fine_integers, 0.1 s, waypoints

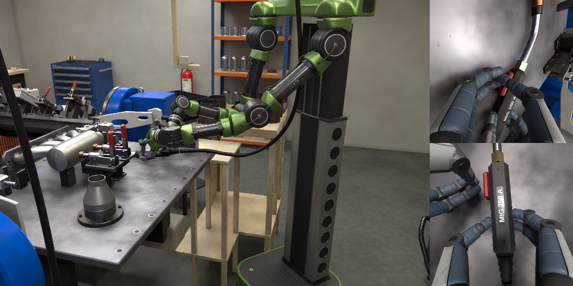R 621 -236 26, 49 -14 -86, -27 -96 0, 30, tips 0 -22 144, 12 25 146, -12 25 146. L 705 -210 27, 31 -56 -77, 14 -77 62, 0, tips 0 1 143, 12 -5 146, -12 -5 146. Camera 1154 1287 617, -45 -83 -33, -88 48 0
62124,-23555,2617,29342,-4080,7998,2969,0,-2207,14364,1152,2477,14564,-1151,2466,14557,70464,-21011,2719,24551,3047,3328,0,0,139,14348,1152,-512,14590,-1152,-493,14583

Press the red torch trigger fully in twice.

62111,-23617,2017,29382,-4098,7948,1470,0,72,13378,1152,381,13886,-1152,387,13887,70204,-22459,2698,24562,3075,3495,0,0,-461,14048,1151,88,14290,-1151,107,14283
